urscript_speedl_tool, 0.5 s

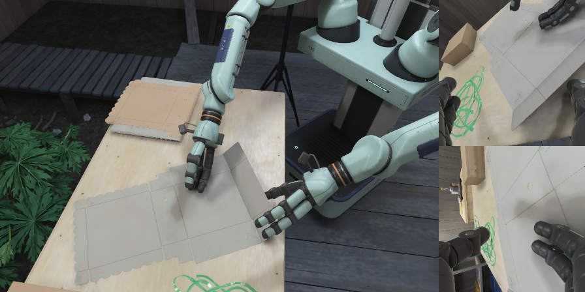R -72 715 512, -25 48 -84, 14 87 46, 62, tips 0 -44 176, 15 41 178, -15 41 178. L 123 692 413, -83 53 -17, 18 54 82, 152, tips 0 92 176, 15 -91 178, -15 -91 178. Camera 1523, 0 74 67, 100 0 0

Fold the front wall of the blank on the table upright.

speedl(in_tool([-0.002, 0.000, 0.000, 0.00, 0.00, 0.00]), a=5) # right
rq_move(146) # right
set_thumb([0.000, 0.000, 0.000]) # right
set_index([0.000, 0.003, 0.000]) # right
set_middle([0.000, 0.002, 0.000]) # right
speedl(in_tool([0.045, -0.043, 0.037, 0.00, 0.00, 0.00]), a=5) # left
rq_move(0) # left
set_thumb([0.000, 0.000, 0.000]) # left
set_index([0.000, 0.000, 0.000]) # left
set_middle([0.000, 0.000, 0.000]) # left
